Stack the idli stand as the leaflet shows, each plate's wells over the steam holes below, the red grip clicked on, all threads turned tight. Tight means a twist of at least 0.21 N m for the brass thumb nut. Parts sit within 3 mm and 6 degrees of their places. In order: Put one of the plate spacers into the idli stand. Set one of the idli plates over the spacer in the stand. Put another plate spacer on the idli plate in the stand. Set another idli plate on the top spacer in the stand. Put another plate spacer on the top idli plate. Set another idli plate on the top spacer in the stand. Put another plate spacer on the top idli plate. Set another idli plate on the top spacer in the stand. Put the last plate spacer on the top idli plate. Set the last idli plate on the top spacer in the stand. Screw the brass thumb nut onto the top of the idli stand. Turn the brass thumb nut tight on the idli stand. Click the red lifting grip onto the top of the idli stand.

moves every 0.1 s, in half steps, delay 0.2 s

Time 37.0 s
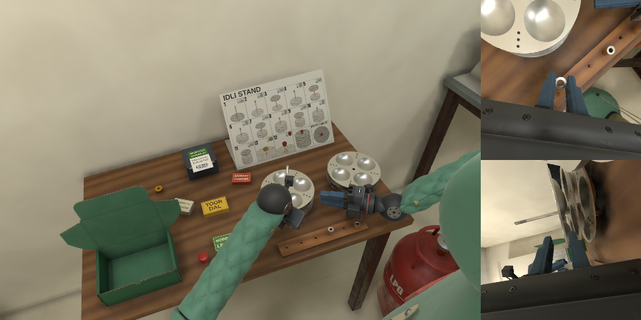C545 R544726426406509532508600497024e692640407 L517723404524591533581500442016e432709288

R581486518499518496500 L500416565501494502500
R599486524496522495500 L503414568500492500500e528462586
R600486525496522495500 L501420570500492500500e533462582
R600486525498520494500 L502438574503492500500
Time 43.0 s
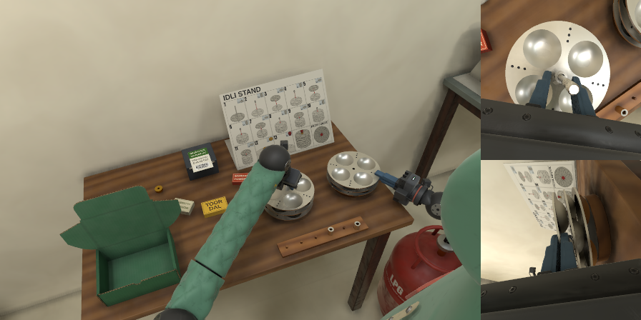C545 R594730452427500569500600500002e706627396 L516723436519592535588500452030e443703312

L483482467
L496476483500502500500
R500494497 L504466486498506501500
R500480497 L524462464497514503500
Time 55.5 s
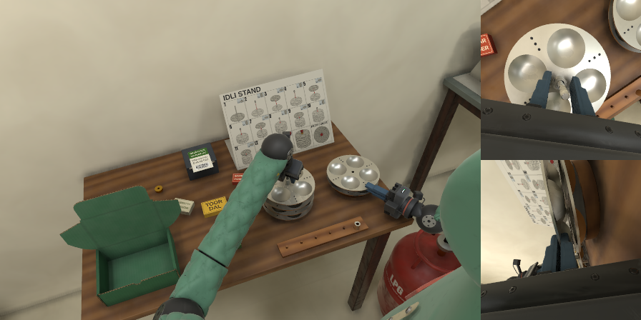C545 R585733441428505570503600496002e704633397 L518717439517593531588500452030e446700317

R497462497505500503500 L473476450
R490442495507494505500 L477480454
R484426493507488505500 L482486466e490506485
R465412490504480505500 L479488478500496500500
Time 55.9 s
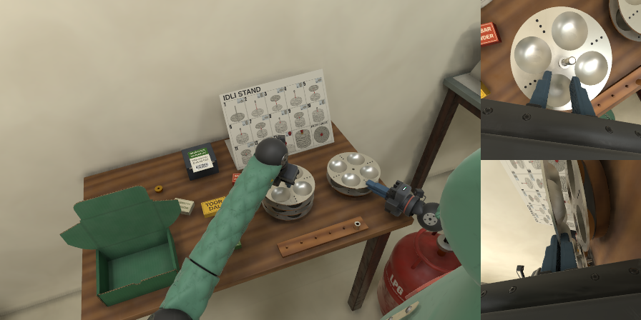C545 R584729441428503570502600498002e705631397 L513714431518593532588500452030e440701312

R446406486503472503500 L469486485500492500500
R433406483501470502500 L443478480500484500500
R428408480503470500500 L420472474500476500500
R417414476503468500500 L406468467500472500500e467498465
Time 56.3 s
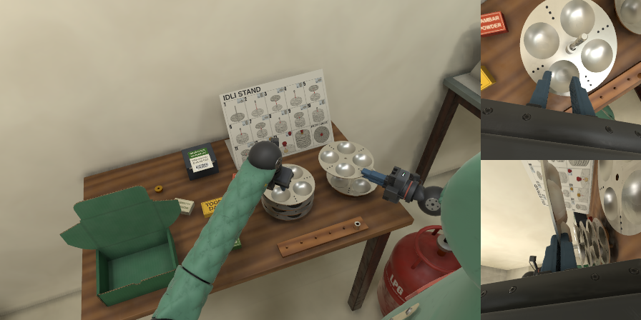C545 R576711439418500557500600500002e709623394 L508711427516593533589500455030e437702307

R408422475501468502500 L401466463500470500500
R401444473500468500500e469514534 L404468464498470501500
R396462473500468500500e458530543 L403466467498470501500
R389480474501466502500e442548555 L405468468500470500500e449474470
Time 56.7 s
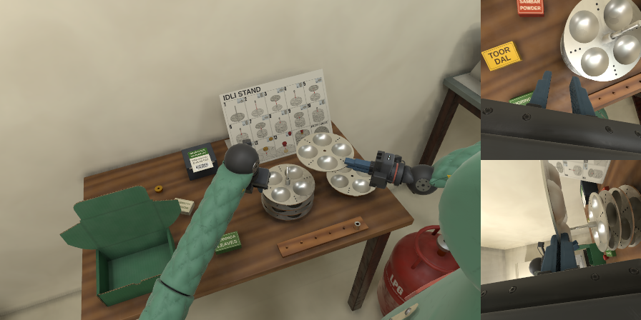C545 R558695435407500537500600500002e709619395 L488705420509593536597500475030e429702298

R391498474501470502500 L409470470500472500500e436460471
R426512481501480502500 L434476475500480500500e455468481
R456516485500488500500 L458482481500486500500
R484510490 L482490489
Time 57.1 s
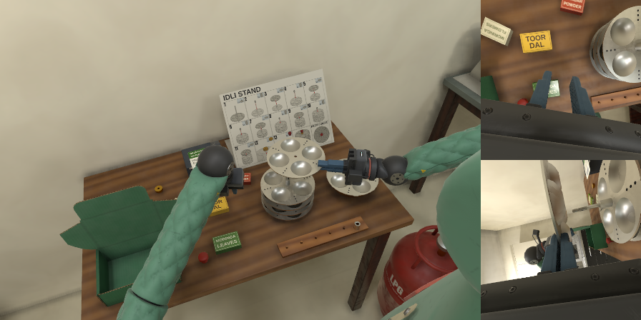C545 R537693430401500516500600500002e699626404 L469699414502593536600500495030e418697290

hold
R500496497501500502500
hold
hold
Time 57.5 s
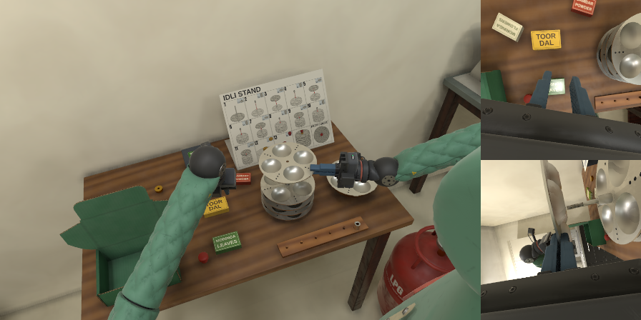C545 R533695429401501513501600500002e695630407 L466698412501593536600500499030e414695287

hold
hold
hold
L499496498
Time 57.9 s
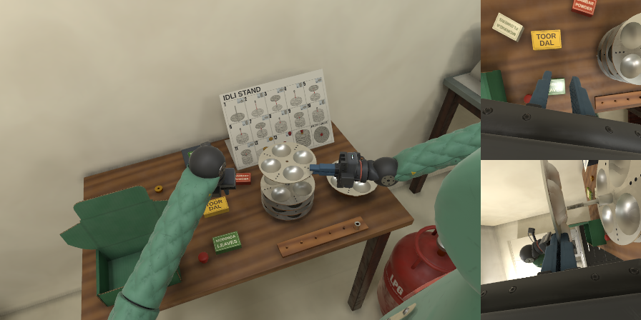C545 R533695429401500513500600500002e695630407 L465698413500593536600500499030e414695287

L499498498
hold
L500498497
hold
R500500497
